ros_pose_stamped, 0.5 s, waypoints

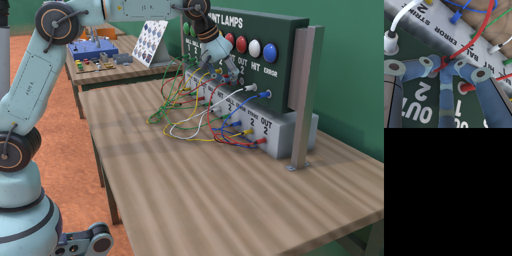R 621 -119 188, 44 0 -90, -10 99 -5, 4, tips 0 -19 144, 1 3 145, -7 1 147. Base. Camera 148 -921 473, 35 83 -43, 91 -41 -3
pose: {position: {x: 0.6213, y: -0.1193, z: 0.1883}, orientation: {x: -0.057, y: 0.973, z: -0.013, w: 0.225}}
gripper: {position: 0.0037}
thumb: {thumb_x: 0.0000, thumb_y: -0.0191, thumb_z: 0.1441}
index: {index_x: 0.0010, index_y: 0.0026, index_z: 0.1448}
middle: {middle_x: -0.0075, middle_y: 0.0013, middle_z: 0.1470}
base: {forward: 0.0000, left: 0.0000, turn_left: 0.000}

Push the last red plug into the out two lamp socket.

pose: {position: {x: 0.6323, y: -0.1192, z: 0.1883}, orientation: {x: -0.057, y: 0.972, z: -0.012, w: 0.226}}
gripper: {position: 0.0494}
thumb: {thumb_x: 0.0000, thumb_y: 0.0150, thumb_z: 0.1207}
index: {index_x: -0.0366, index_y: -0.0207, index_z: 0.0959}
middle: {middle_x: 0.0364, middle_y: -0.0209, middle_z: 0.0940}
